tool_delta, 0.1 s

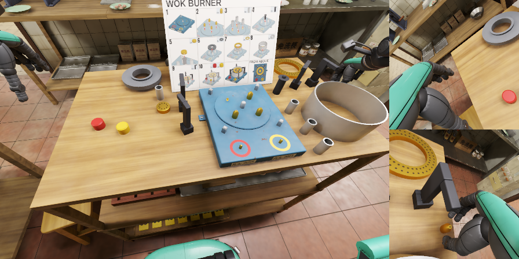R 561 386 543, -1 100 -1, 35 2 94, 34, tips 15 22 125, 24 70 126, 7 71 126, -10 40 66, -21 40 60. L -374 243 337, 0 100 0, 18 0 -98, 96, tips 15 12 123, 21 -106 124, 4 -106 125, -13 -107 122, -28 -104 102. Base. Head -10 42. Camera 422, 2 78 63, 100 -3 0

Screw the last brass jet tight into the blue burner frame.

R500499514500500500490t500505500i500494500m500494500r500500500l500500500 L500500500 B500500500
